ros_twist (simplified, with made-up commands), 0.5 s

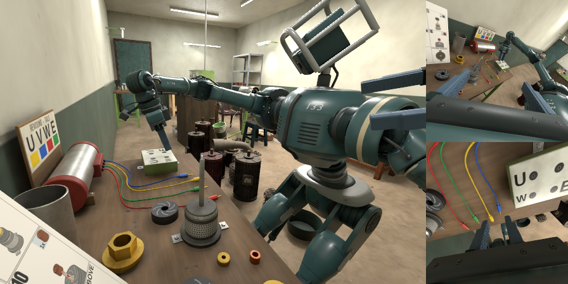R 518 -151 132, -33 2 -95, -7 -100 0, 34. L 291 304 322, 55 -79 -27, -72 -62 33, 110. Base. Camera 630 485 348, -38 -87 -31, -92 39 3

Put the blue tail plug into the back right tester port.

right_twist: {linear: {x: -0.057, y: -0.006, z: -0.146}, angular: {x: 0.03, y: 0.33, z: -0.02}}
right_gripper: {position: 0.034}
left_twist: {linear: {x: 0.000, y: 0.000, z: 0.000}, angular: {x: 0.00, y: 0.00, z: 0.00}}
left_gripper: {position: 0.110}
cmd_vel: {linear: {x: 0.000, y: 0.000}, angular: {z: 0.000}}
